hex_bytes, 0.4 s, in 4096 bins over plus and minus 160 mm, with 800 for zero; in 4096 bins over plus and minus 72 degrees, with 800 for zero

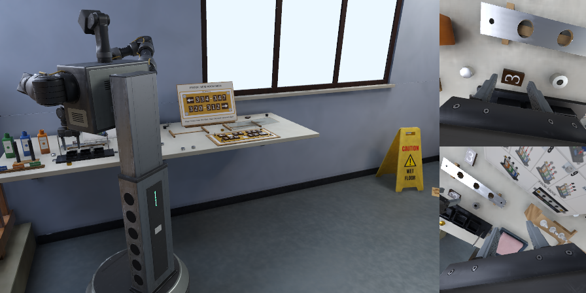R -668 404 1885, -1 100 0, 35 0 94, 56. L -858 610 1687, 0 100 0, 94 0 34, 63. Base. Camera 646, 0 34 94, 100 1 0

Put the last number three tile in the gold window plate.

8008008008008008007E68058008A38008008006E1800800800
